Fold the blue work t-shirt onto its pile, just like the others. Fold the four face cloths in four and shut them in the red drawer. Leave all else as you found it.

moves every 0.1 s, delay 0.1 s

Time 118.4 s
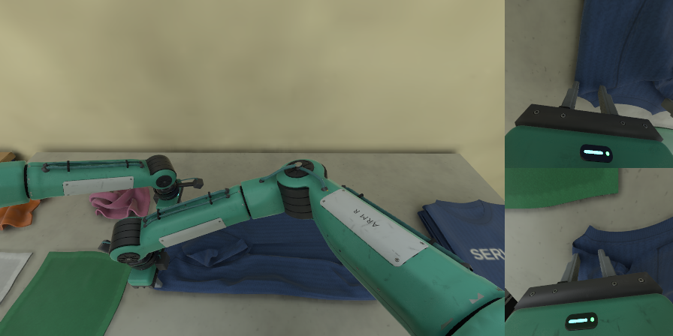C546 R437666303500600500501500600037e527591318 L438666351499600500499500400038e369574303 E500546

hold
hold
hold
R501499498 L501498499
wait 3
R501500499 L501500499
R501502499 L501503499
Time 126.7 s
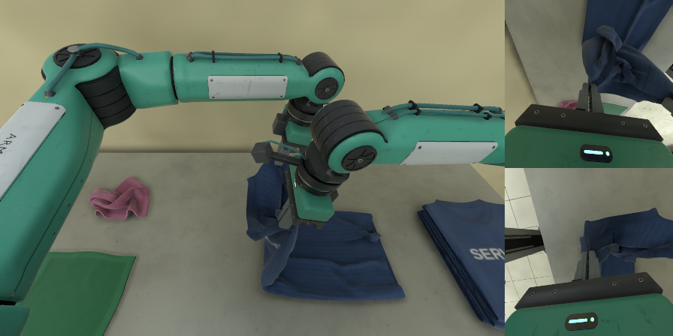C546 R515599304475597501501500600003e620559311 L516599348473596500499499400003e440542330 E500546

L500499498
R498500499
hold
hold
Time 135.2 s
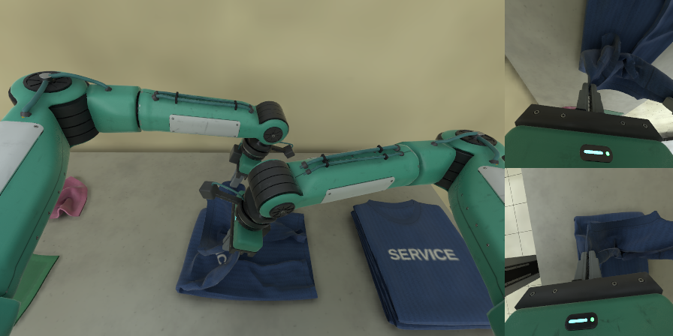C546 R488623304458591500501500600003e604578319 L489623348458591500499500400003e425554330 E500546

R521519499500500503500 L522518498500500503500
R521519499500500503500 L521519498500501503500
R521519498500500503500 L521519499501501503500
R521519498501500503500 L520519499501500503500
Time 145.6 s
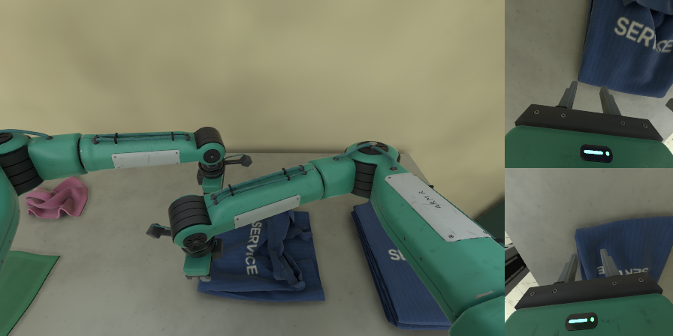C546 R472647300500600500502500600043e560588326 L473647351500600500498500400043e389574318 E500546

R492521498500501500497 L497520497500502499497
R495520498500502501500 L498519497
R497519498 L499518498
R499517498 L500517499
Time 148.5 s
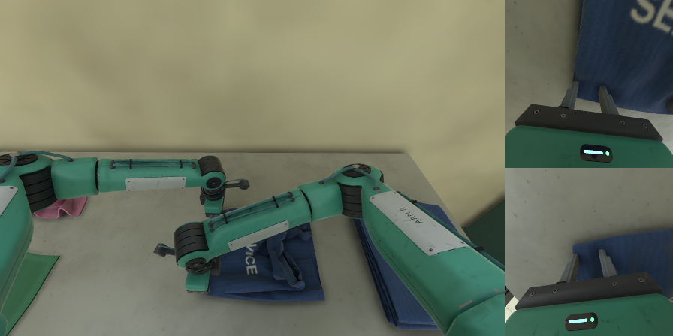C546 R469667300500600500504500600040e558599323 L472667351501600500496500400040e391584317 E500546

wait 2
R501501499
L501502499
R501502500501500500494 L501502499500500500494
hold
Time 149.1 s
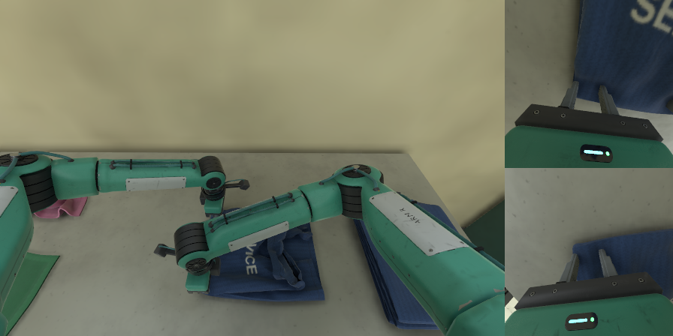C546 R469667300499600500504500600038e558599323 L472667351501600500496500400040e391584317 E500546

hold
hold
R501502500500500499494 L501502498500500500494
R501502501 L501502497
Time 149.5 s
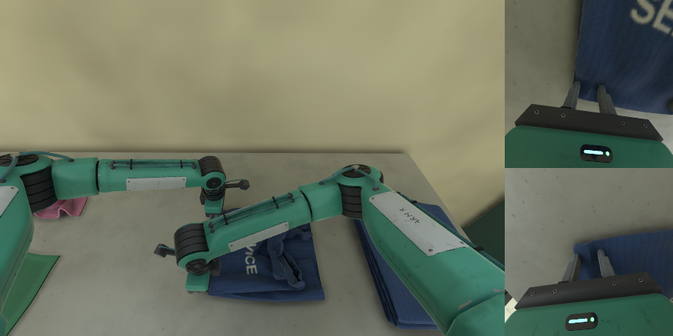C546 R469667300500600501504499600029e558599323 L472668351501600500496500400029e391584317 E500546

R500502502500500500494 L501502497500500500494
R501502503 L500502496
R501502502500500500494 L500502496500500500493
R501502503 L500503495
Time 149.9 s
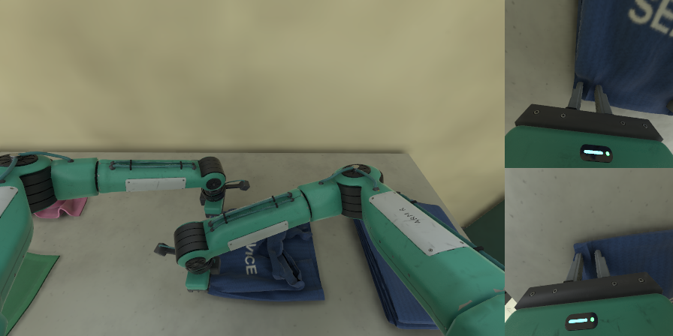C546 R469667301500600501504499600018e558599323 L472668350501600500496500400017e391584317 E500546

R501502503500500500493 L501502495500500500494
R501501503 L501502495
R501502502500500500496 L500503496500500500496
R501502502 L500503496
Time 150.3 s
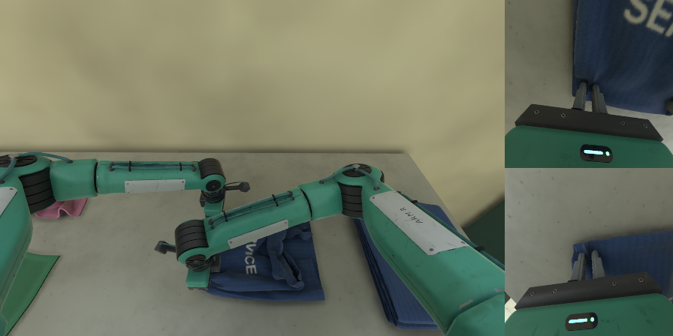C546 R469667303500600500504500600009e558598323 L472668349501600500496500400007e390584317 E500546

R501502502 L500502496
hold
hold
L500503498
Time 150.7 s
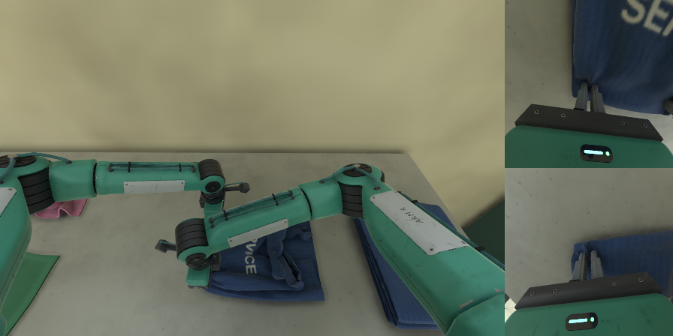C546 R469667303500600500504500600009e558598323 L472668348501600500496500400007e390584317 E500546

hold
hold
hold
hold
hold
hold
hold
hold
hold
L500502498
hold
L500503498
hold
hold
R501503500
hold
R501502500
hold
hold
hold
hold
hold
hold
hold
hold
hold
hold
hold
hold
hold
hold
hold
hold
hold
hold
hold
L500502498
hold
L500503498
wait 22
R502498500 L501498498
R504493499 L502493499500499501500
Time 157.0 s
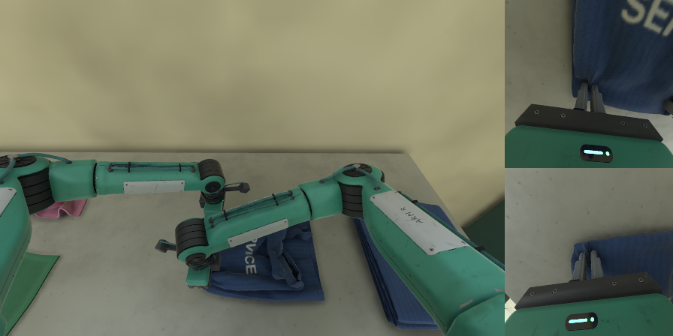C546 R469667303500600500504500600009e559598323 L472668348501600500496500400007e390584317 E500546

R506489498 L504489500
R507486498 L506485500500499500495
R509484498 L508482499
R510482498500500500495 L509481499
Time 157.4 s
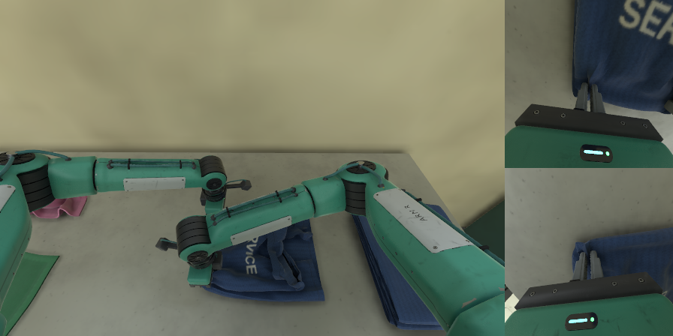C546 R471663302500600500504500600007e560596323 L474664348500600500497500400004e391582317 E500546

R511480499 L510480499
R512478499 L512478500
R515476499 L515475500
R517473499 L517473499499500501500
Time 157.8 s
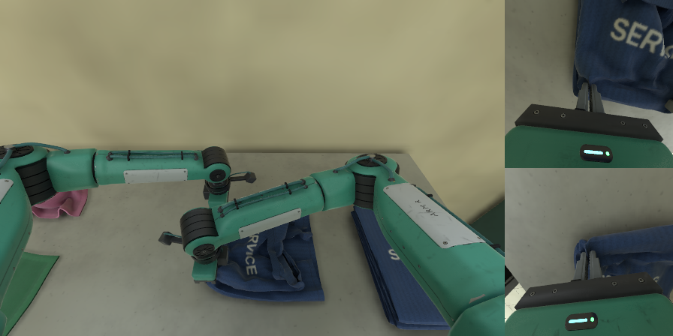C546 R475655302500600500504500600005e565592325 L477656348501600500497500400004e392579319 E500546

R518472499 L519472499e515486510
R518472499 L520472499e514486509
R519473500 L518472499e514488508
R518473499 L518473499e513489507
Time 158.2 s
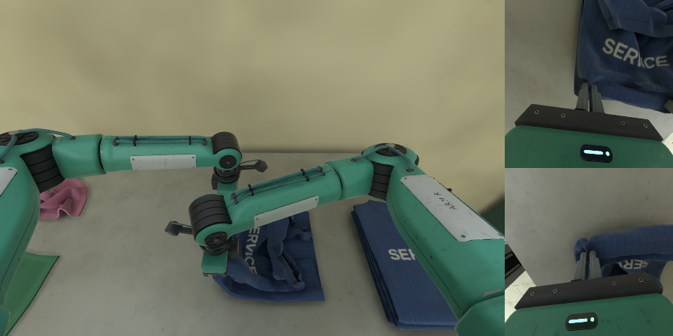C546 R482644302500600501504499600005e571586326 L485644348500600499497499400004e397574322 E500546

R518473499 L518473500e513487507
R518472499 L518472500
R518473499 L518472499
R518473499 L519473498
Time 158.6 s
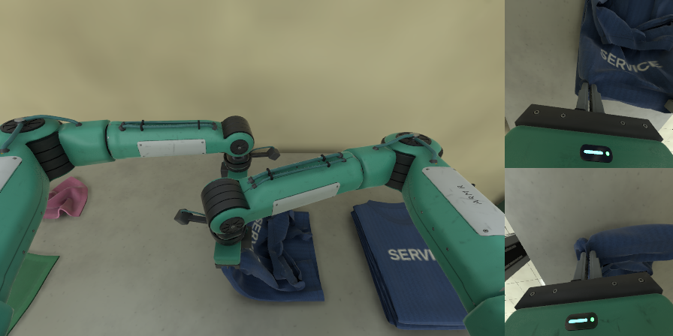C546 R491632302500600501504499600005e580578327 L493632348500600499497499400004e405567326 E500546

R518473499 L519473499
R518474499 L517474499
R511483499 L511483499
L504493499
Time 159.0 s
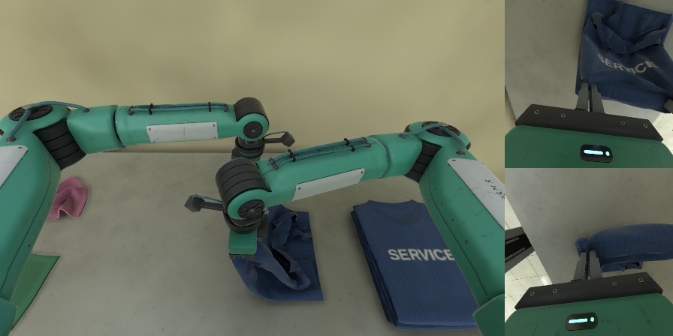C546 R498621302500600501504499600005e587573326 L500621348500600499497499400004e410563328 E500546

hold
hold
R500499499
hold
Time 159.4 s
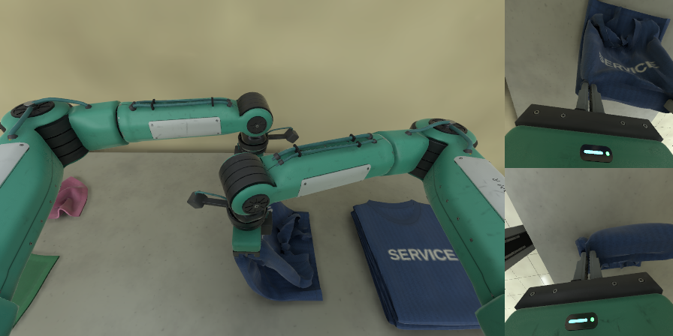C546 R498621302500600500503500600005e587573326 L500621348500600499497499400004e411563328 E500546

hold
hold
hold
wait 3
R507491498 L507490499
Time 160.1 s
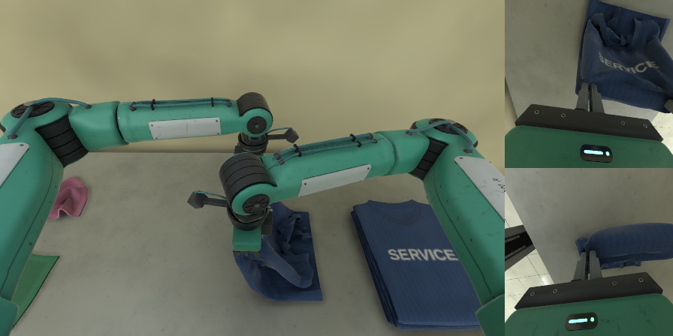C546 R498620302500600500503500600005e587572326 L500621348500600499497499400004e410563328 E500546

R515482498 L515481499
R519477498e519484496 L519476500
R519477498e520483496 L519477500
R518477499 L518477500e518486504
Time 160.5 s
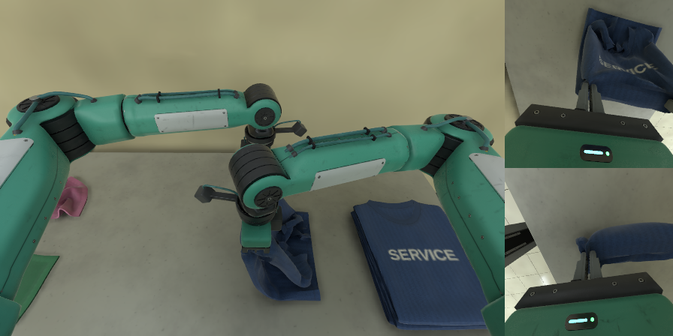C546 R504613302500600501504499600005e593566325 L506614348500600499497499400004e417559329 E500546

R518477499e519488494 L517477500
R517477498e518490494 L518476500e519487503
R518479497 L518479499e519488502
R518476499 L518475500
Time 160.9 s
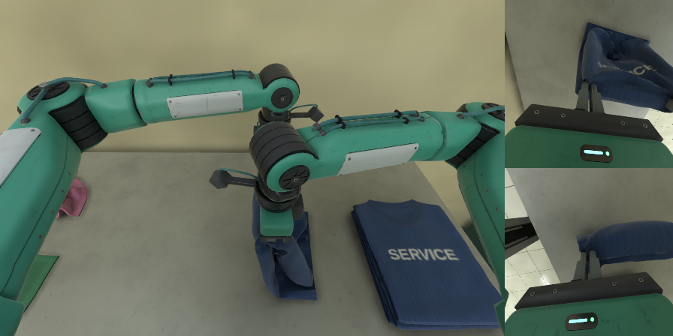C546 R510605301500600501503499600005e599562323 L513605349500600499497499400004e422555330 E500546

R517478498 L517478499
R517477498 L517477500
R516479498 L516478500
R510486499 L510486499
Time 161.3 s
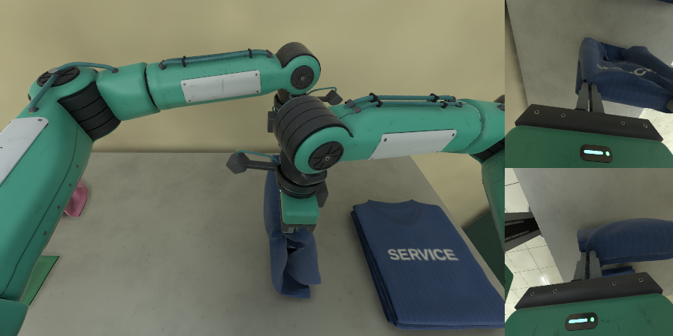C546 R519595301500600501503499600005e608556318 L521595349500600499497499400004e432548331 E500546

L503494499
hold
hold
hold
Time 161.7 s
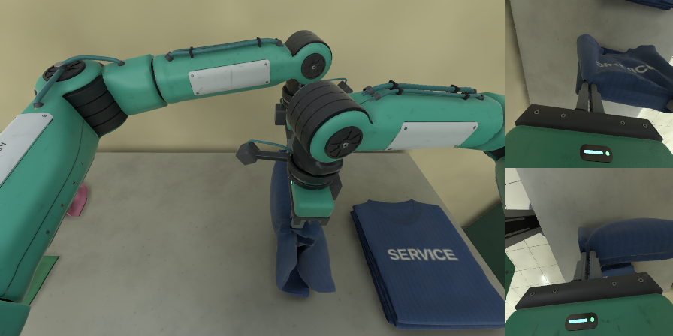C546 R520593301500600501503499600005e609555318 L523593349500600499497499400004e433548331 E500546

hold
R499499498
R498499498 L498499498
hold
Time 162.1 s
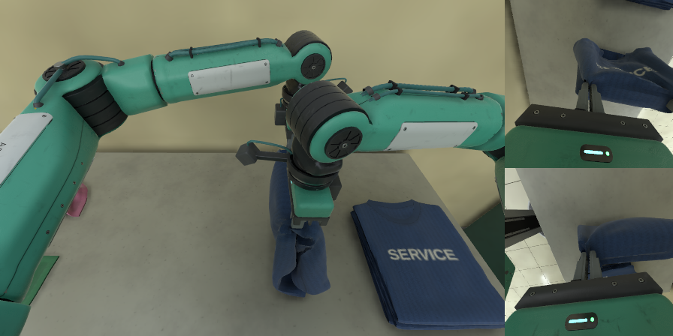C546 R520593301500600501503499600005e609555318 L523593349500600499497499400004e433548331 E500546

hold
hold
hold
hold
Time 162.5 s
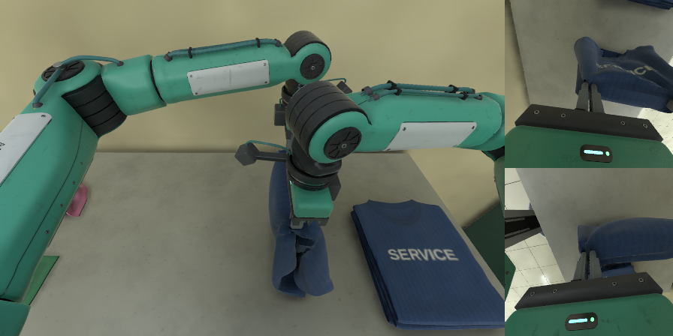C546 R520593301500600501503499600005e609555318 L523593349500600499497499400004e432548331 E500546

hold
R499496498 L499496499
R499491498e500492500 L499490499e501491500
R499484498e500485500 L499483499e500483500
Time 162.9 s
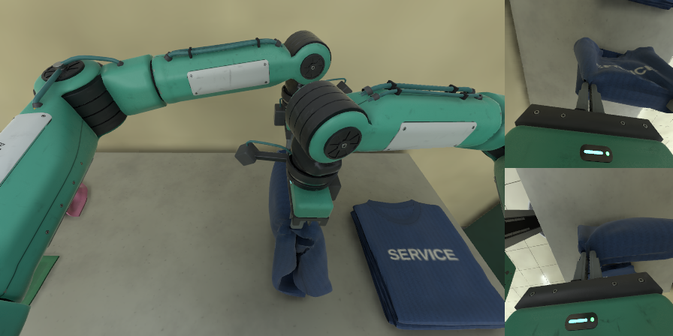C546 R520592301500600501503499600005e609554318 L522592349500600499497499400004e432546330 E500546

R499477498e501478500 L499477499e500478500
R499473498e500476500 L499473498e501477500
R499468499e500473500 L499468499e501474500
R499470499e500475500 L499470499e501475500
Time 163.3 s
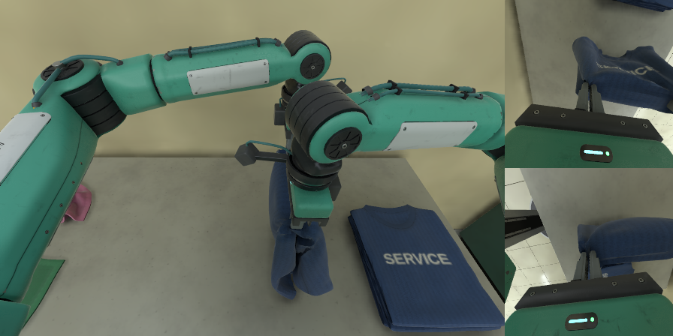C546 R520592301500600501503499600005e609553318 L522592349500600499497499400004e432545330 E500546

R499475499e501477500 L499475499e501477500
R499477499e501478500 L499477499e501478500
R499476499e501478500 L499476499e501478500
R499475498e501478500 L499476499e501478500
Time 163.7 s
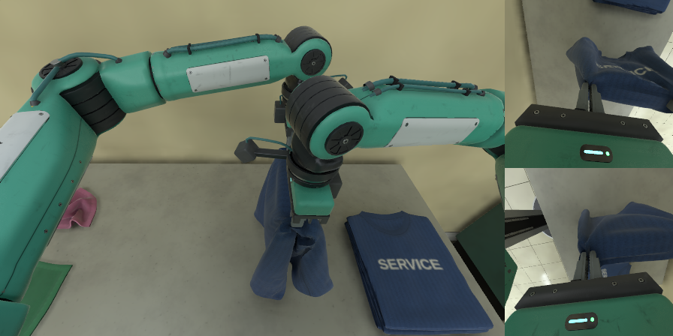C546 R520591301500600500503500600005e609553318 L522591349500600499497499400004e432545330 E500546

R499477498e501479500 L499477498e501479500
R499478498e501480500 L499478498e501480500
R499479499e501481500 L499479499e501481500
R499481499e501483500 L499481499e501482500
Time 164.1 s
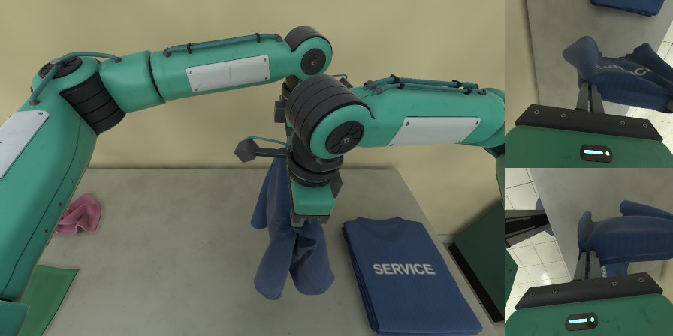C546 R520591301500600501503499600005e609552318 L522591349500600499497499400004e432545330 E500546

R499486499e501487500 L499486499e500485501
Re501494500 L499492499
R499498498e501499500 Le501498500
hold
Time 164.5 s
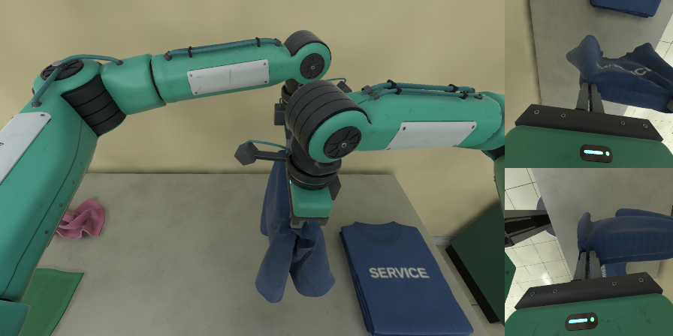C546 R520593301500600501503499600005e609556318 L522594349500600499497499400004e432548331 E500546

hold
hold
hold
hold
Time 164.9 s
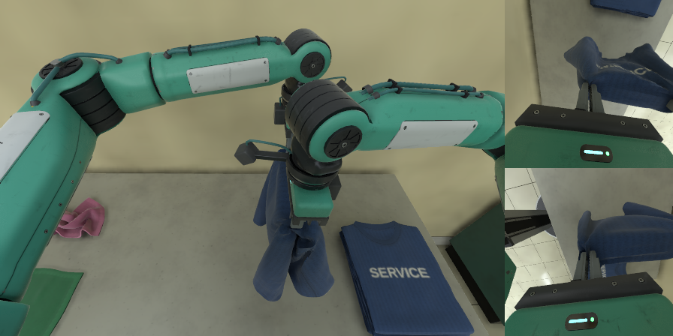C546 R520592301500600501503499600005e609555318 L522592349500600499497499400004e432547330 E500546

hold
hold
hold
hold
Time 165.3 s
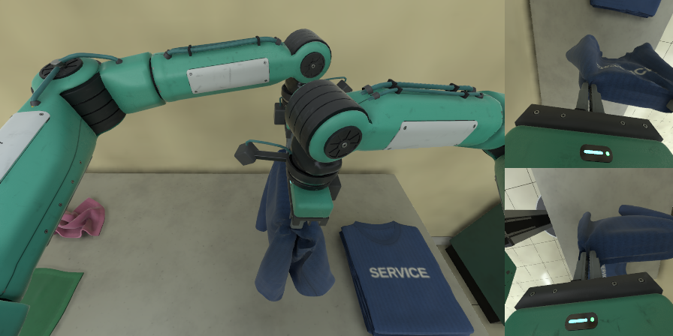C546 R520592301500600501503499600005e609555318 L522592349500600499497499400004e432547330 E500546

hold
hold
hold
hold
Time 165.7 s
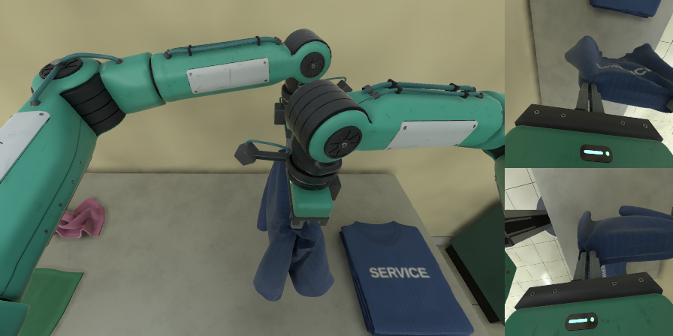C546 R520592301500600501503499600005e609555318 L522592349500600499497499400004e432547330 E500546

hold
hold
hold
hold
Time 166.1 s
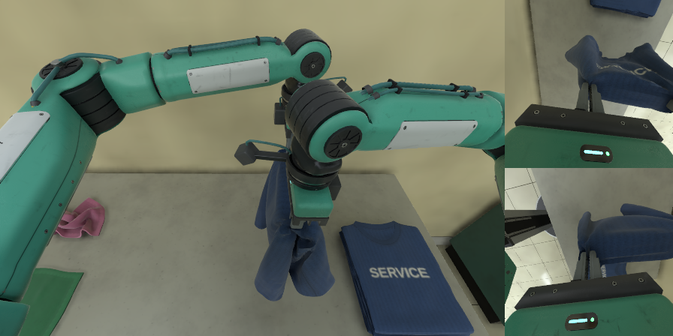C546 R520592301500600501503499600005e609555318 L522592349500600499497499400004e432547330 E500546

hold
hold
hold
hold
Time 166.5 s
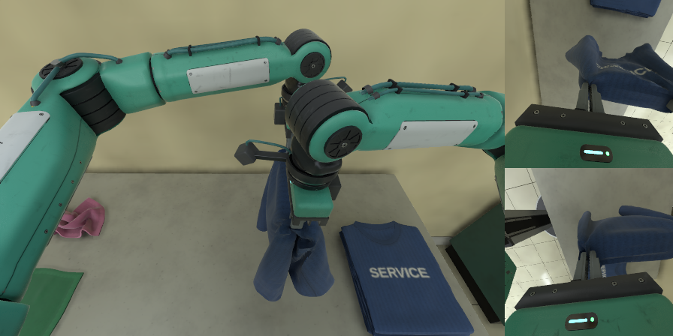C546 R520592301500600501503499600005e609555318 L522592349500600499497499400004e432547330 E500546

hold
hold
hold
hold
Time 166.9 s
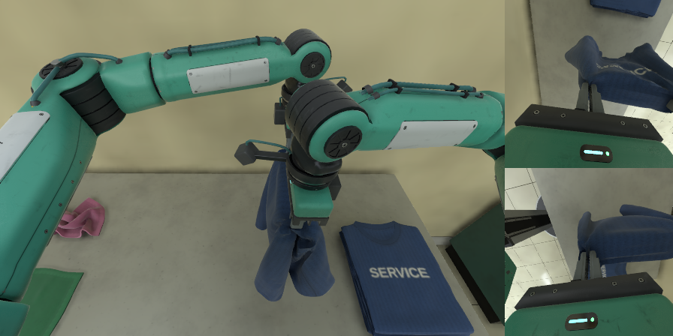C546 R520592301500600501503499600005e609555318 L522592349500600499497499400004e432547330 E500546

hold
hold
hold
hold
hold
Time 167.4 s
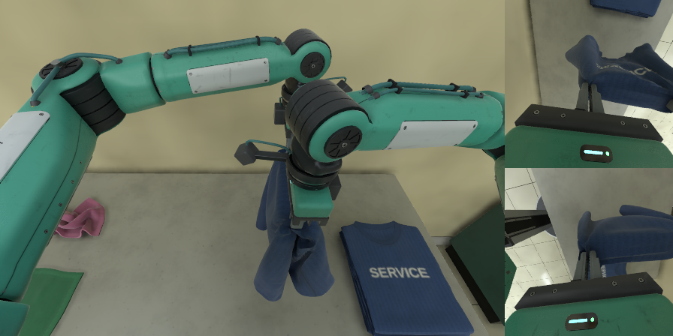C546 R520592301500600501503499600005e609555318 L522592349500600499497499400004e432547330 E500546

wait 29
R504498500499495500500 L495498499501495500500
R508496501499490500500 L490497501501490500500
R510496501500488500500e512495492 L487496501500488500500
R509497502500488499500e515485491 L487496501500488500500
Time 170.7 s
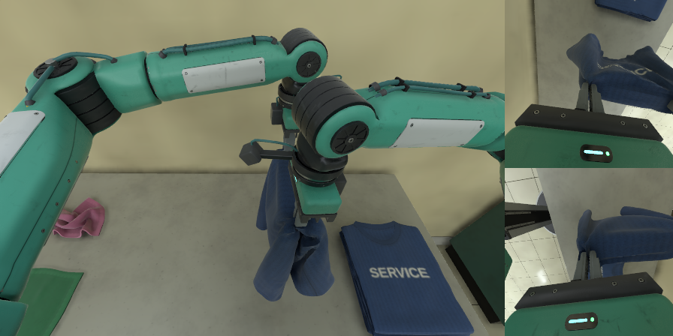C546 R523592301500600500492500600005e612555316 L519592349500600500508500400004e429546330 E500546

R508497502500488499500 L488497500500488500500
R508498502500488500500 L488498499500488500500
R508497503500488500500 L489497500500489500500
R508499503500489500500 L490499499501489500500
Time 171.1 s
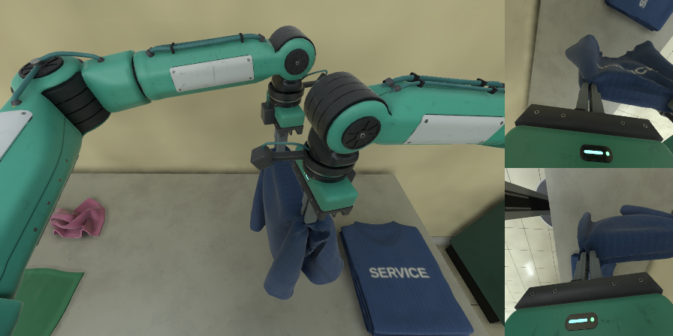C546 R527591303500600500475500597005e617552313 L515591350500600500525500403004e425546330 E500546

R507499503500489500500 L490499498500489500500
R507499504500489500500 L490499498500489500500
R507499505500489499500 L490499498500489500500
R507499505500489499500 L490499497500489500500
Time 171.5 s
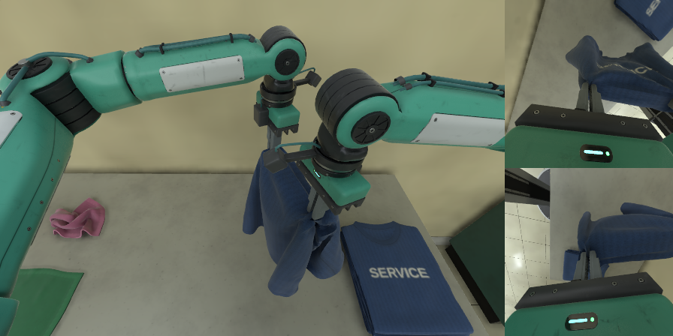C546 R530591305500600499460501592005e620554311 L511591350500600500540500408004e421546329 E500546

R507499506500488500500 L489499497500488500500
R508499507500487500500 L489499496500486500500
R508499508500486500500 L488499496500485500500
R508499509500485500500 L488498495500485500500
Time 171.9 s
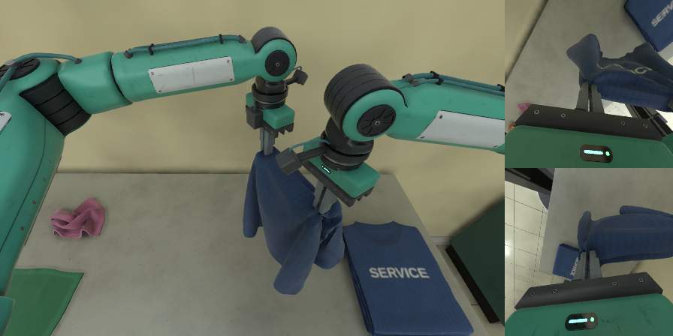C546 R534591309500600499444501583005e624556308 L507592349500600500556500417004e417546328 E500546

R508499509500485500500 L488498494500486500500e489497497
R508499510501486500500e509495493 L489499494500486500500e490496497
R507499510501486500500e508488492 L489499493500486500500
R507499511500485500500e508493493 L490499492500485500500
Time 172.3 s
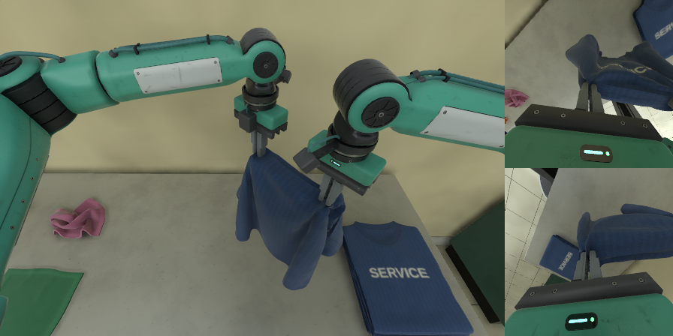C546 R537592313500600500428500569005e627555305 L503592347500600500572500431004e412545327 E500546

R506499511500485500500e504501496 L490499492500485500500
R506499512500486500500e503503497 L491499493500485500500
R505499512501486500500 L492499492500486500500
R505499512501486500500 L492499492500486500500
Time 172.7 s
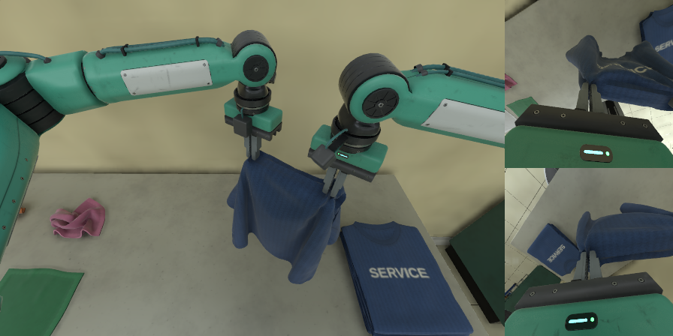C546 R540592319500600499415500553004e630555303 L499592344500600500585500448004e409544326 E500546

R503499511500487499500 L493499492500487500500
R502499510500488499500 L494499492500488500500
R502500509500489500500 L495499492500489500500
R502499509500489500500 L495499493500489500500
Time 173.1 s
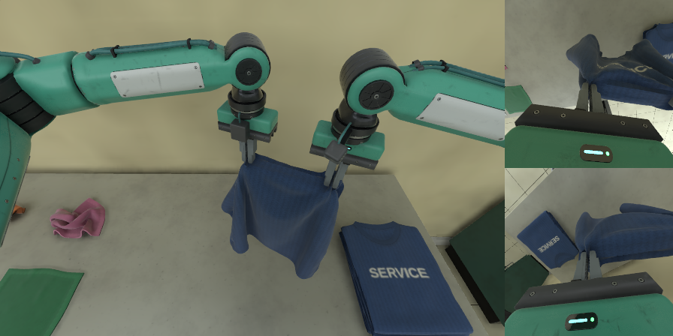C546 R542592324500600499407501537004e630557303 L497592341500600501593500463004e406544325 E500546

R502499509500489500500 L496499493500489500500
R501499510501489500500 L496499492500489500500
R501499510501489500500 L496498492500489500500
R500499510500489500500 L497498492500489500500
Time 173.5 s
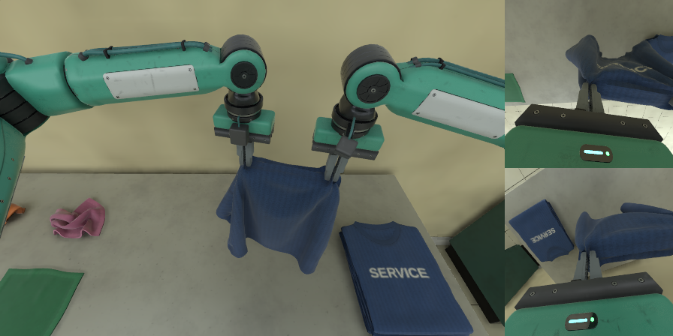C546 R543592328500600499402500522004e629558303 L496592339500600501598500479004e404543325 E500546

R500499509500489500500 L497499492500490500500
R499499510500489500500 L497499492500489500500
R499499510500489500500 L497499492500489500500
R499499510500490500500 L498499493500490500500e499497499
